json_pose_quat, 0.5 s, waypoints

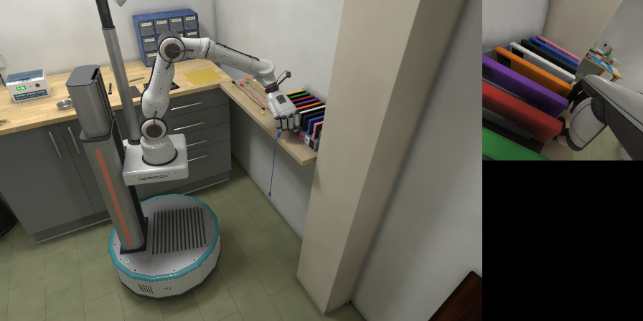R 672 -80 925, 17 3 -99, 27 -96 2, 9, tips 24 45 155, 25 89 157, 9 62 105, -14 58 93, -30 55 84. Base. Camera 232 -1282 1728, 14 78 -61, 98 -18 -1
{"arm": {"position": [0.672, -0.080, 0.925], "rotation": [0.001, -0.987, -0.137, -0.084], "gripper": 0.009, "thumb": [0.024, 0.045, 0.155], "index": [0.025, 0.089, 0.157], "middle": [0.009, 0.062, 0.105], "ring": [-0.014, 0.058, 0.093], "little": [-0.030, 0.055, 0.084]}, "base": [0.000, 0.000, 0.000]}

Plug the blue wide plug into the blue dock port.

{"arm": {"position": [0.668, -0.082, 0.928], "rotation": [0.001, -0.987, -0.137, -0.086], "thumb": [0.025, 0.045, 0.154], "ring": [-0.014, 0.057, 0.094], "little": [-0.030, 0.056, 0.085]}}
